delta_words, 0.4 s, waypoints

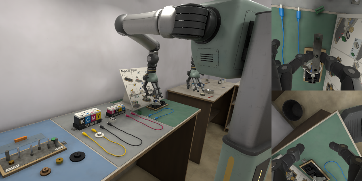R 453 280 1227, -1 100 1, 35 1 -94, 50, tips 0 -35 145, 23 103 129, 0 33 147, -23 101 131. L 114 302 1065, 0 100 0, -79 0 62, 11, tips 0 15 144, 23 -78 145, 0 -14 146, -23 -84 143. Base. Camera 427, 2 26 97, 100 -7 0

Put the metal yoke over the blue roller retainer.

R right 0 tipaway 0 open 1t500500500i500500500m500499500r500501499 L right 60 down 6 away 70 ccw 1 close 11t500491497i500500500m500514494r500495496 B500500500
